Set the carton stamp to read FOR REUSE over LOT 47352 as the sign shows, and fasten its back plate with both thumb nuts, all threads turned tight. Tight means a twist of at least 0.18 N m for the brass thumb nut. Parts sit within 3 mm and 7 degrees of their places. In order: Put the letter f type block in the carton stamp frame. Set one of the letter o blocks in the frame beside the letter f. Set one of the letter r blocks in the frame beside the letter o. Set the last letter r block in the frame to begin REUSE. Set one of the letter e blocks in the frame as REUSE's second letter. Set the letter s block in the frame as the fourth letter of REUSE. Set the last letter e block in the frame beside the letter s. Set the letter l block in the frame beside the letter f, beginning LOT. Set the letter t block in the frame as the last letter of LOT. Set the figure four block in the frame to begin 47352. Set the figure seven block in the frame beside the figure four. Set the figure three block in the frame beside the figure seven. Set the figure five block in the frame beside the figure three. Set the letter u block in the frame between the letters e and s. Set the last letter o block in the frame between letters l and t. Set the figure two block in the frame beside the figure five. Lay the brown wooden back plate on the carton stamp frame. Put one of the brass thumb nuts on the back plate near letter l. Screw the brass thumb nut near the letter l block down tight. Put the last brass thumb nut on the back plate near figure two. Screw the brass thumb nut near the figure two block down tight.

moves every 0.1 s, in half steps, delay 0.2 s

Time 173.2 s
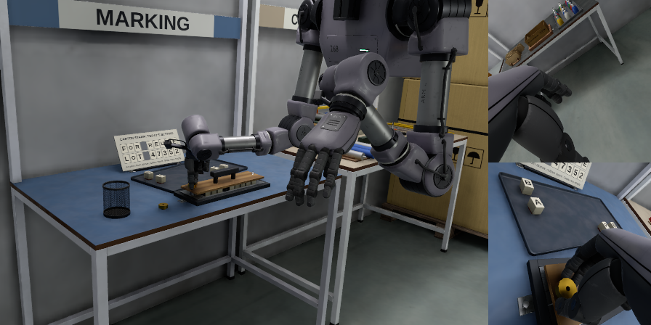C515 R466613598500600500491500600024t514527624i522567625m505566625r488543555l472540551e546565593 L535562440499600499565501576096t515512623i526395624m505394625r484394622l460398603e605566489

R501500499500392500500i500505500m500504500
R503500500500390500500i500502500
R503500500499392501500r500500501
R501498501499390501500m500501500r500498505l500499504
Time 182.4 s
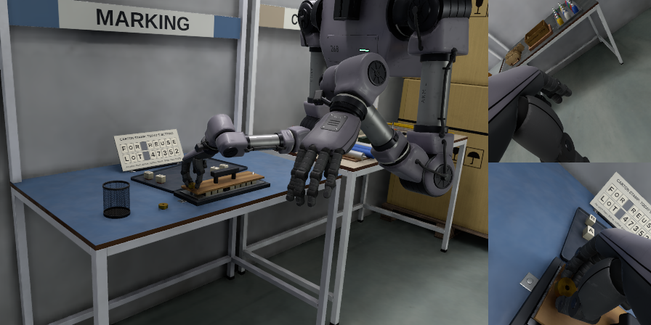C515 R466614599500600500433500574020t514529624i522565626m505563625r488543556l472540551e564566604 L535562440500600499565501576096t515512623i526395624m505394625r484394622l460398603e605566489

R496498496501596499500t501503500i500498500m500499500
R496498498501564499500t500499500i500501500m500501500
R499498499501504499500
R500500497501448499500t500500499i500501500m500500499
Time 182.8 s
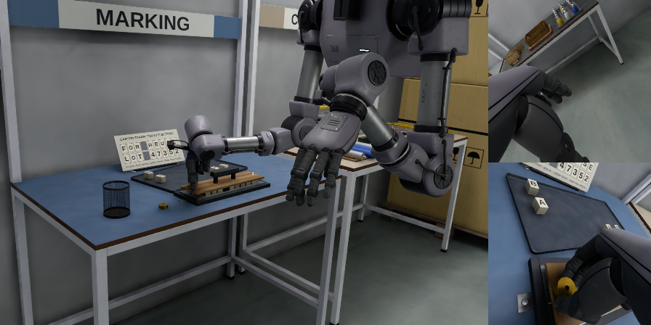C515 R466613598500600500498500600022t514528625i522566626m505564625r488543556l472540551e548566593 L535562440500600499565501576096t515512623i526395624m505394625r484394622l460398603e605566489

R501502499500412500500t501500500i500501500m500500499
R501500499499396499500t500496500i500503500m500503500
R501500499500392500500t500495500i500505499m500506500r500499504l500499503
R501500499499390501500t500496500i500503499m500506500r500499505l500499504
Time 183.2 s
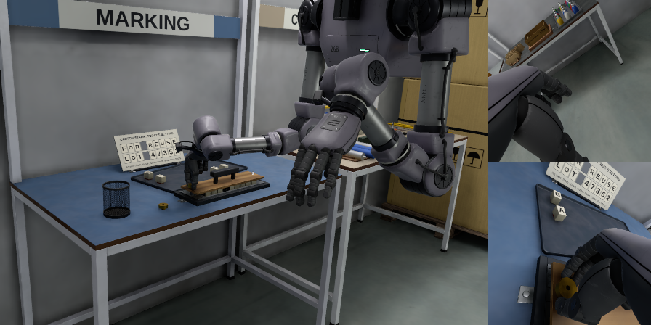C515 R466614598501600500458500591025t514527624i522568626m505566625r488543556l472540551e553566595 L535562440500600500565501576096t515512623i526395624m505394625r484394622l460398603e605566489

R503500500499392501500t501498500m500503500r500499505l500499504
R503498503499392501500r500499505l500499504
R501498501497392500500m500499500r500499505l500499504
R501500501499392499500r500499504l500499503
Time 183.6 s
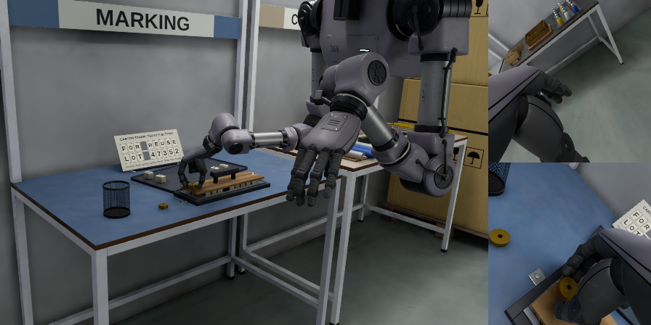C515 R466614598501600501405500533034t515523624i523571625m505572625r488541561l473539555e567565610 L535562440500600500565501576096t515512623i526395624m505394625r484394622l460398603e605566489

R500500503499394499500i500499500l500499502
R500500503497396500500
R500498503497402500500
R501498501497406497500
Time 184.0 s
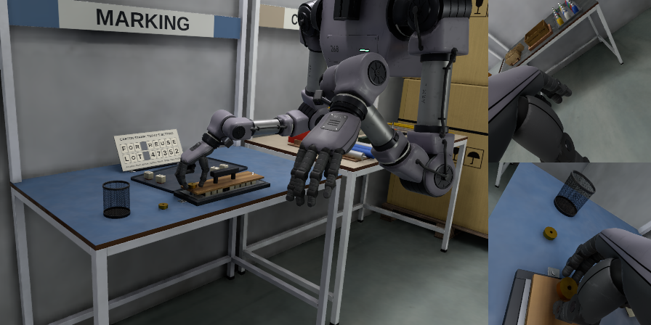C515 R467614598500600502411501455034t515523624i523571625m505571625r489540566l473538559e565559635 L535562440500600500565501576096t515512623i526395624m505394625r484394622l460398603e605566489

R500500500499406496500
R497500503497406497500
R497498503497404497500
R499498501500398497500t500502500i500499500m500498500
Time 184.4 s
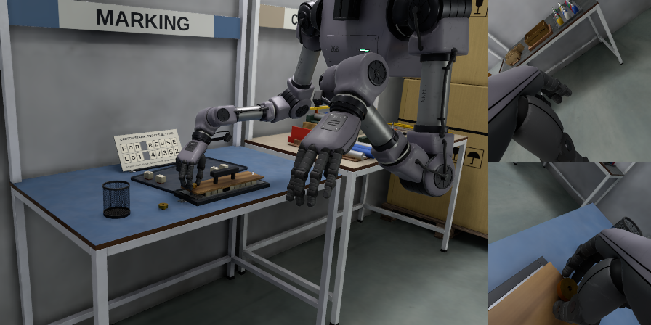C515 R467614599500600502460501408033t515523624i523571625m505571625r489540566l473538559e550550651 L535562440500600500565501576096t515512623i526395624m505394625r484394622l460398603e605566489

R499498501500394497500t500504500m500499500
R499498499499394496500t500501500i500501500
R497498500499406496500t500502500i500498500m500497500
R500498500500428497500t500504500i499494500m500496500
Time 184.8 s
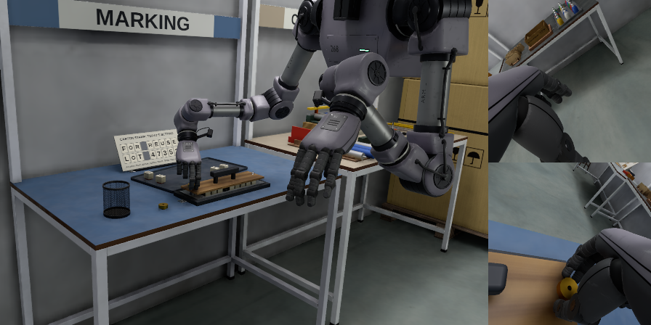C515 R466614599499600501533501406030t515525624i523570625m505570625r489540566l473538559e534551644 L535562440500600499565501576096t515512623i526395624m505394625r484394622l460398603e605566489

R501498501502458496500i499491500m500496500
Rt500504500i500496500m500495500
Rt500499500i500501500m500495500
R500500500t500506498i500497499m500498499
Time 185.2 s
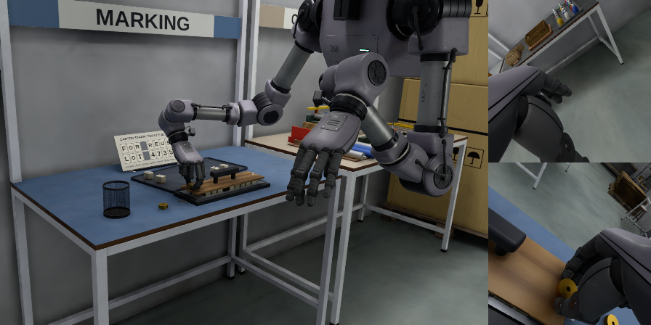C515 R466613599500600500570500428023t515527625i522565625m505566625r489540566l473538559e524554631 L535562440500600499565501576096t515512623i526395624m505394625r484394622l460398603e605566489

R500500500500510500500t501513496i499493498m500495497r500500497l500500498
R501500501501538501500t501516496m500495497
R501500501501568501500t501517495i499492498m500493497r500500497l500500497
R503500500500590500500t502517495m500492497r500500497
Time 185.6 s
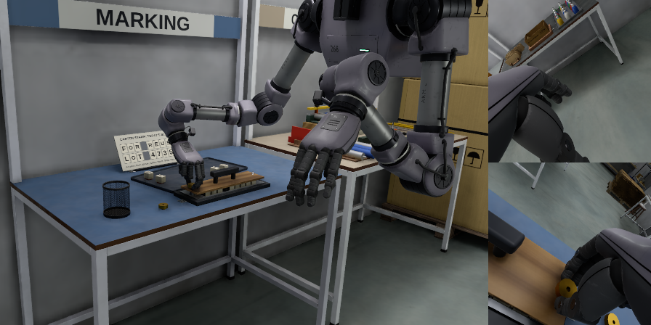C515 R466614599500600500565500424021t515528624i522564625m505565625r489540564l473538558e524554631 L535562440500600499565501576096t515512623i526395624m505394625r484394622l460398603e605566489

R501500499499602501500t502519494i499490497m500490496l500500498
R501500499499606501500t503522493i499489497m500489496r500500497l500500498
R501500499499606501500t503524491i499488496r500501497l500500498
R501500499499600501500m500488495l500501498
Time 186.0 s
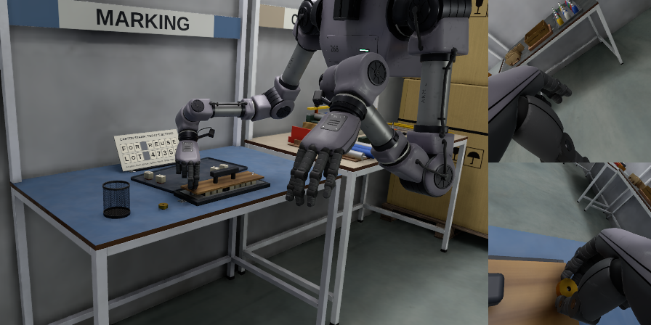C515 R466614599500600501505501400020t515530624i522564625m505565625r489540561l473538555e535551646 L535562440499600500565501576096t515512623i526395624m505394625r484394622l460398603e605566489

R501500499500594503500t503523492r500501498l500501498
R501500499500592503500r500501498l500501498
R500500497501592501500
R500500497501598501500
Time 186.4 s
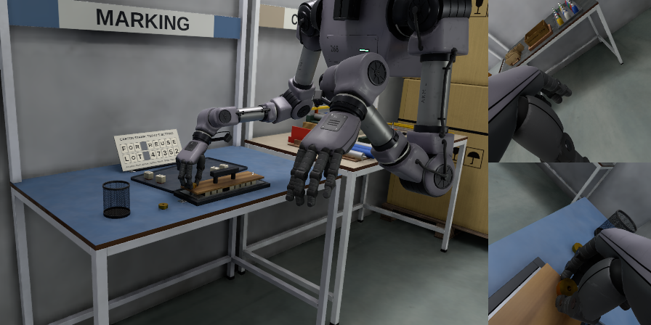C515 R466614599501600500437501422020t515530624i522564625m505566625r488541557l473538553e551551650 L535562440500600500565501576096t515512623i526395624m505394625r484394622l460398603e605566489

R500500497501602501500r500501499l500501499
R501500499501606501500
R501500499501610501500
R499500499501612501500
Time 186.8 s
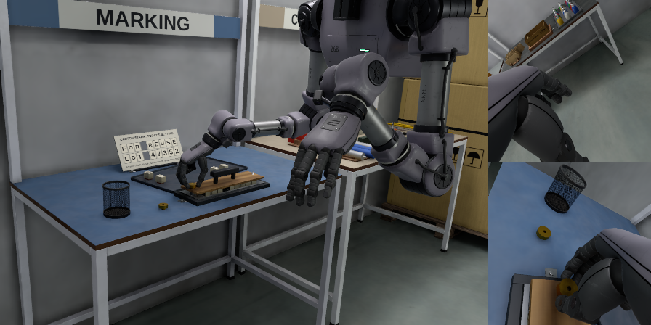C515 R466614598501600500402501482020t515530624i522564625m505566625r488543556l472539551e566560633 L535562440500600499565501576096t515512623i526395624m505394625r484394622l460398603e605566489

R499500499503610500500
R499500499503612500500
R499500499503612500500
R499498499501612499500
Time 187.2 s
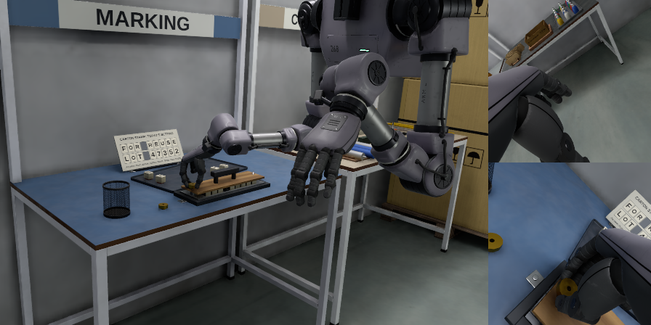C515 R466614598500600499419500559020t515530624i522564625m505566625r488543556l472540551e566565609 L535562440500600499565501576096t515512623i526395624m505394625r484394622l460398603e605566489

R499498499501608499500t502515495i499492497m500492497
R500498500501594499500t500504499i500498499m500498499
R500498500501566499500t500499500i500501500m500501500
R500498497501504499500
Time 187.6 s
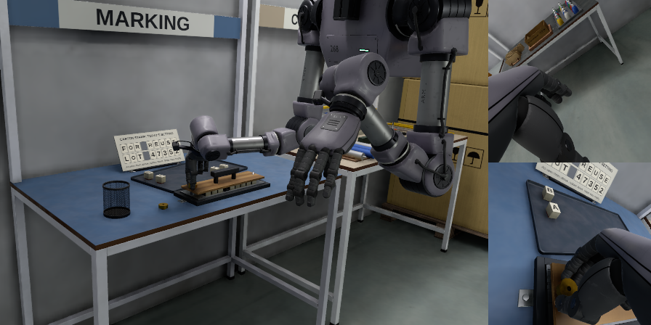C515 R466614599500600500484500599020t515530624i522564625m505566625r488543556l472540551e551566595 L535562440499600499565501576096t515512623i526395624m505394625r484394622l460398603e605566489

R501500499501446499500t500499500
R504502499501412499500i500501500m500500499
R504500499500398500500t500496500i500504500m500503500
R503500500499392499500t500494500i500505500m500505500r500498504l500499503
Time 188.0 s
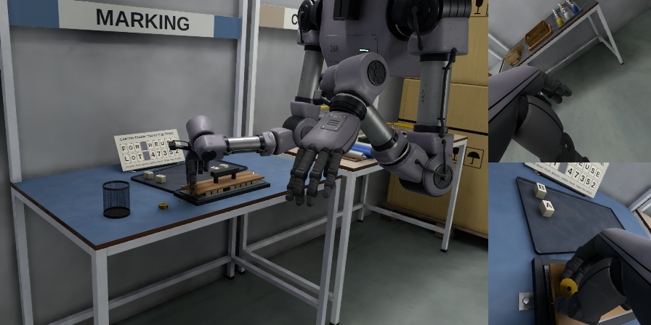C515 R466614598500600500476500597024t515528624i522566625m505568625r488543556l472540551e549566594 L535562440500600500565501576096t515512623i526395624m505394625r484394622l460398603e605566489

R503500500500390500500t500495500i500504500m500505500r500499505l501498505
R501500501499390501500t500498500i500502500m500501500r500499505l501498505
R501498501499390501500r500499506l500499505
R501498501499390501500
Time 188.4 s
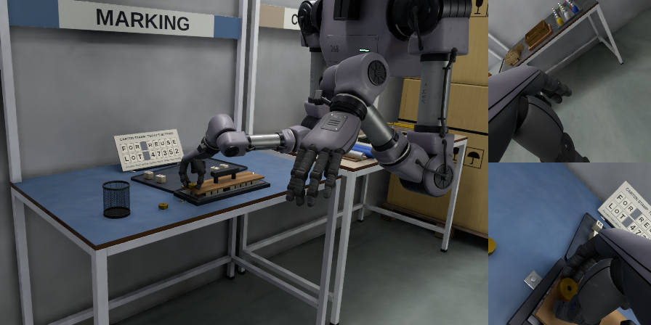C515 R466614598501600501414500551034t515523624i523571625m505573625r488541560l473538555e565566605 L535562440500600500565501576096t515512623i526395624m505394625r484394622l460398603e605566489

R501498501499388501500r500499504
R501498501499392499500l500500501
R500498503499396499500
R499498501497400500500
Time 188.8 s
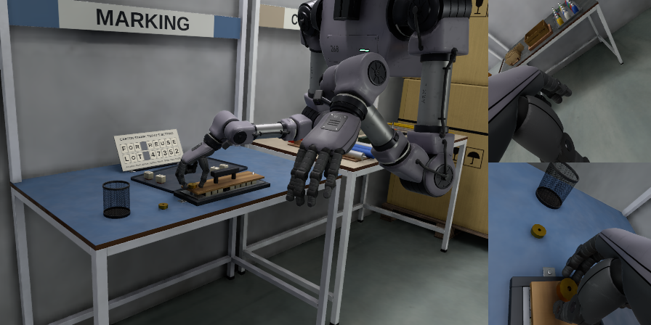C515 R467614598500600501403500474034t515523624i523571625m505572625r489540565l473537559e567561628 L535562440500600500565501576096t515512623i526395624m505394625r484394622l460398603e605566489

R499498501497406500500
R499500501499406499500
R499498501499406499500
R499498501497402497500
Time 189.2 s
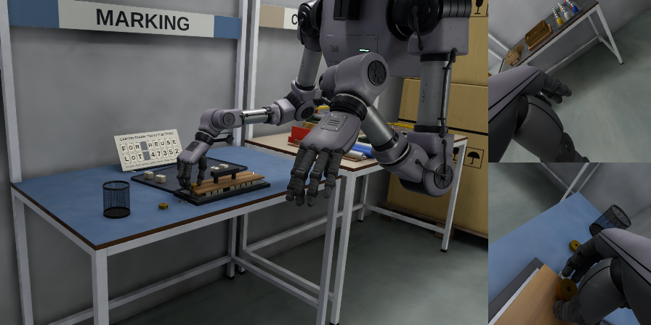C515 R467614599499600501444501417034t515523624i523571625m505572625r489540566l473537559e554552648 L535562440500600500565501576096t515512623i526395624m505394625r484394622l460398603e605566489

R499498501499398496500t500502500i500498500m500498500
R497498500500394497500t500503500i500499500m500499500
R497498500499394499500t500499500i500501500m500501500
R497498500499404499500t500502500i500498500m500498500
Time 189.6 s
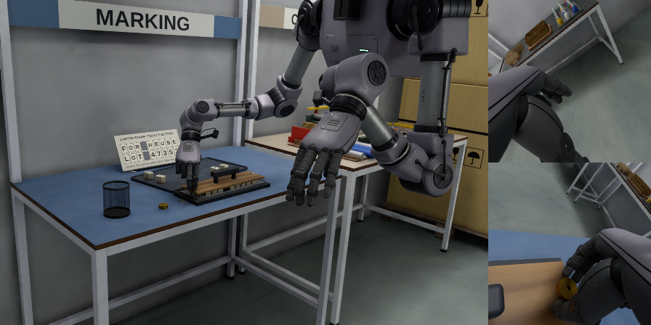C515 R466614599500600501513501401032t515524624i523570625m505571625r489540566l473537559e538550648 L535562440500600499565501576096t515512623i526395624m505394625r484394622l460398603e605566489

R500498500500426497500t500504500i500495500m500494500
R500498500502458496500t500504500i499491500m500490500
Rt500504500i500496500m500496500
Rt500499500i500501500m500499500
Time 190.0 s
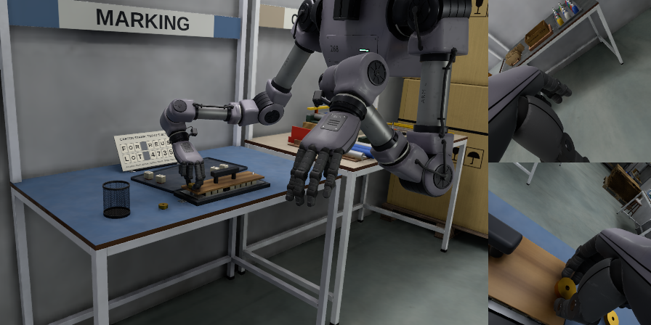C515 R466614599500600500568500427025t515527624i522567625m505567625r489540566l473537559e525554632 L535562440500600499565501576096t515512623i526395624m505394625r484394622l460398603e605566489

Rt501508498i500496499m500498499r500500499l500500499
R500500500500500500500t502518495i499490497m500492497r500500497l500500498
Rt502521494i499488497m500490496l500500497
R501500501500524500500t502521493i499487496m500490496r500500497
R503500500501558501500t502522493i499487496m500490496r500500497l500500498
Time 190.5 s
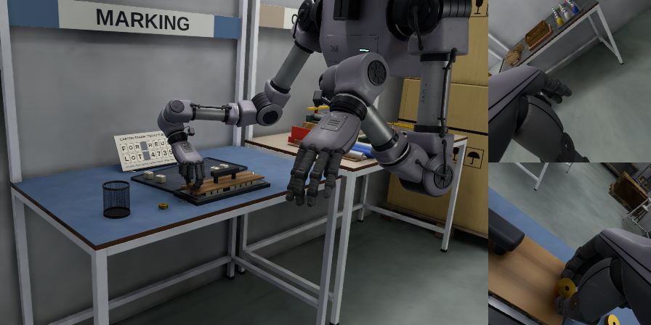C515 R466614599500600500570500428022t515528624i522566625m505564625r489540565l473537558e523555630 L535562440500600499565501576096t515512623i526395624m505394625r484394622l460398603e605566489

R504500502501588501500t502523492i499487496m500490496l500500498
R503500500499606501500t503524492i499486496m500489496r500500497l500500498
R503500500499614501500t504524492l500501498
R504500499499612501500r500501497l500501498
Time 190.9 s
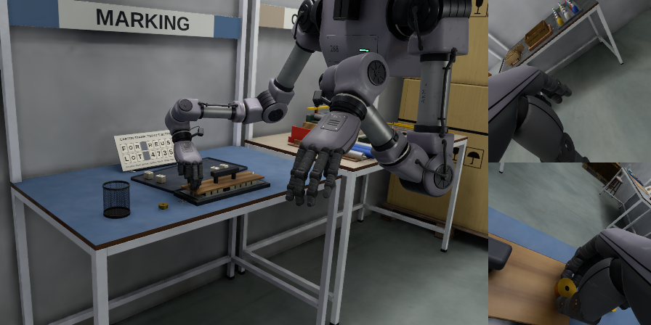C515 R466614599500600501540501408020t514529624i522565625m505563625r489540561l473537555e530553640 L535562440499600500565501576096t515512623i526395624m505394625r484394622l460398603e605566489

R503500497499606501500t505524491m500489495l500501498
R503500497499600501500
R503500497500592503500r500501499l500501499
R502500496500582503500
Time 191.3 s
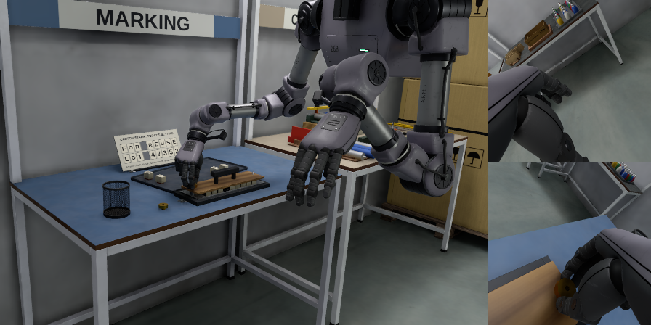C515 R466614599501600501460501408020t513529624i522565625m505563625r488541558l473538553e547550651 L535562440499600500565501576096t515512623i526395624m505394625r484394622l460398603e605566489

R502500496500576503500
R502500496501572501500r500501499l500501499
R502500496501570501500
R502500496500570500500
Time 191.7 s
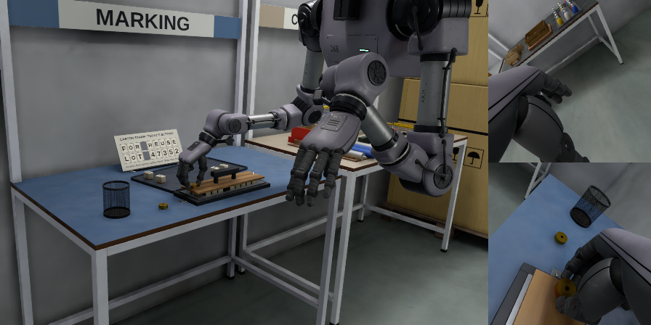C515 R466614599500600500414500449020t514529624i522565626m505563625r488542557l472539552e561556641 L535562440500600500565501576096t515512623i526395624m505394625r484394622l460398603e605566489

R500500494500572500500
R500500494501572501500
R500500494501572501500
R500498494500570500500t506524492i499486495
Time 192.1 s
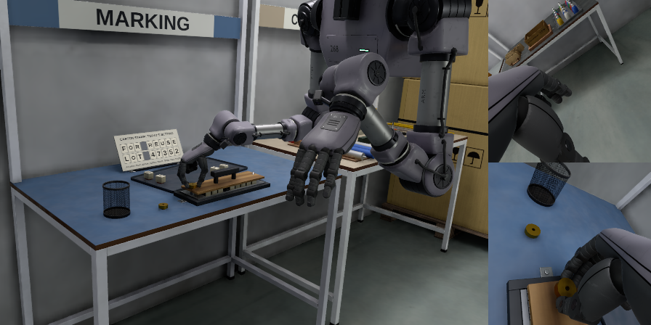C515 R466614599500600500400500498020t514529624i522565626m505563625r488543556l472540551e568562625 L535562440500600500565501576096t515512623i526395624m505394625r484394622l460398603e605566489

R499498496500570500500
R497500494501570499500
R497500494501572499500
R497498494500570500500
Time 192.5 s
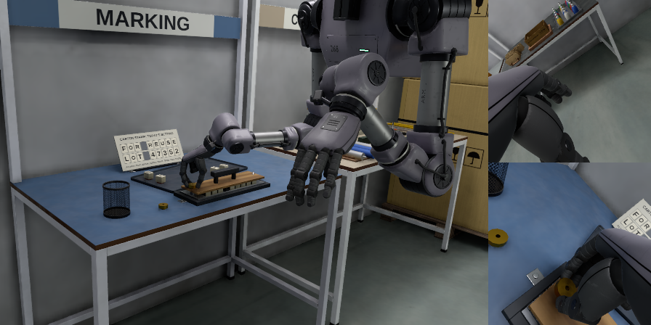C515 R466614599500600500412500547020t514529624i522565625m505563625r488543556l472540551e567565610 L535562440500600499565501576096t515512623i526395624m505394625r484394622l460398603e605566489

R499498496501570501500
R497498497501570499500
R497498497501570499500
R496498498500572500500t503521493i499486496m500490496
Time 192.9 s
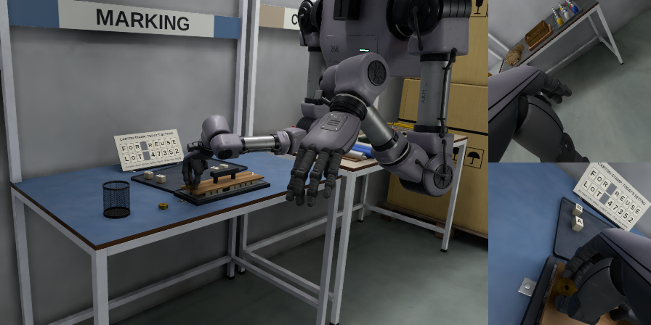C515 R466614599500600500447500585020t516530624i522565625m505563625r488543556l472540551e559566599 L535562440500600499565501576096t515512623i526395624m505394625r484394622l460398603e605566489

R497498500500564500500t502510497i499494498m500495498
R497498500500556500500t501500500i500501500m500499500
R499498499501514499500t501500500m500501500
R500500497501462499500t502500500i500501500
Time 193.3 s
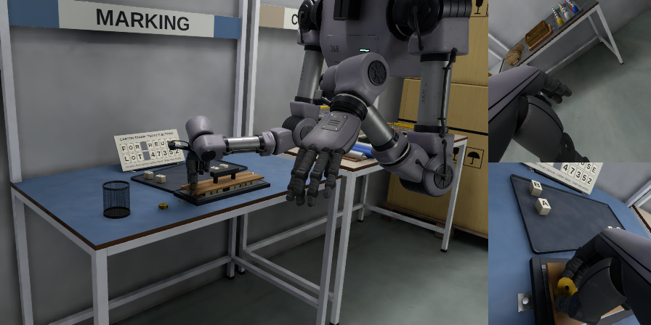C515 R466614599500600500494500600020t514529624i522565625m505563625r488543556l472540551e547565593 L535562440500600499565501576096t515512623i526395624m505394625r484394622l460398603e605566489

R501500499499418499500t501500500i500501500m500500499
R501500499499398499500t501498500i500502500m500501500
R500500497500390500500t500495500i500504500m500505500r500499502l500499501
R500500497500386500500t500495500m500506500r500499505l500499504
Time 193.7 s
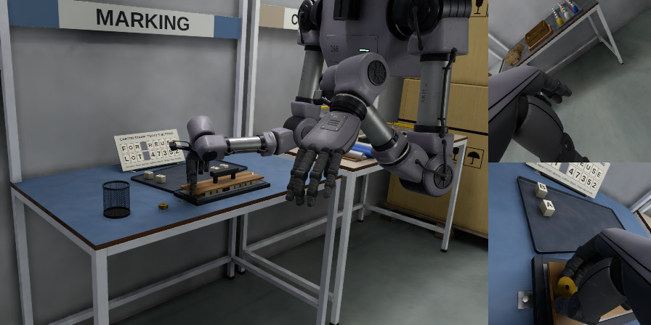C515 R466614598501600500474500596024t515528624i522568626m505565625r488543556l472540551e552566595 L535562440500600500565501576096t515512623i526395624m505394625r484394622l460398603e605566489

R503500500499386501500i500501500r500499505l501498505
R503500503499386501500t500499500m500501500r500499506l500498505
R503500503499386501500r500499505l500499504
R501498501497384500500t500501500i500498500r500499504l500500504
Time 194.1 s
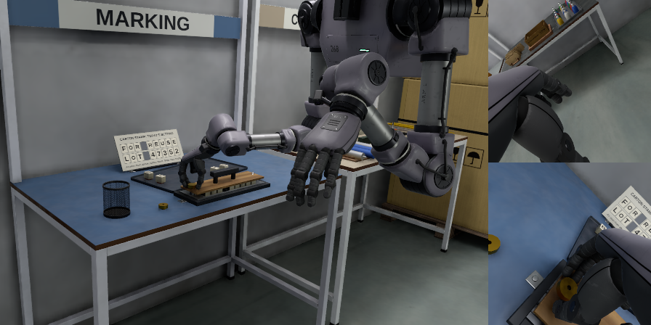C515 R466614598501600501411501546034t515523624i523572626m505571625r488541560l473539554e566565609 L535562440500600500565501576096t515512623i526395624m505394625r484394622l460398603e605566489

R501498501499388499500l500500502
R500500503499390499500t500506499i500496499m500497499
R500500503499404499500t499501500i500497500m500498500r500500501
R500500503497420497500t499503500i500495500m500495500
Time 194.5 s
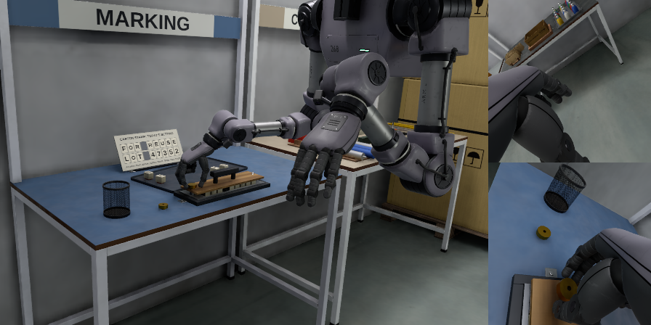C515 R467614598500600502406501465032t516523624i522570626m505571625r489540565l473538559e565559634 L535562440500600500565501576096t515512623i526395624m505394625r484394622l460398603e605566489

R501500501497450497500t500502500i500496500
Rt500503500i500500499m500496500
R503502500499496499500t500501500m500501500
R501502501t501507499i499494499m500496499r500500499
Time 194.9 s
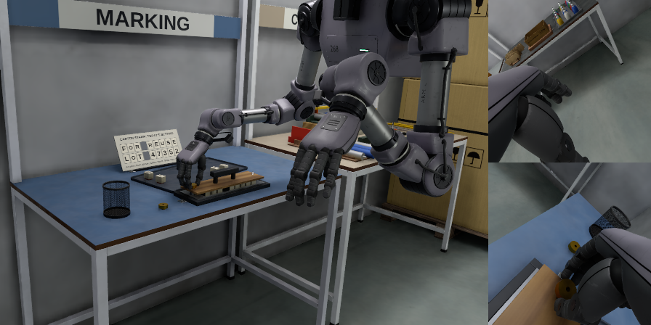C515 R466613598499600501440500420025t515526624i522566626m505567625r489540566l473538559e553552649 L535562440499600500565501576096t515512623i526395624m505394625r484394622l460398603e605566489

R501500501t502515496i499489498m500492497r500500497l500500497
Rt501514496i499490498
R501500501500514500500t501516495i499490497m500492497r500500497
R500500500500534500500t502516495m500492497r500500497l500500498
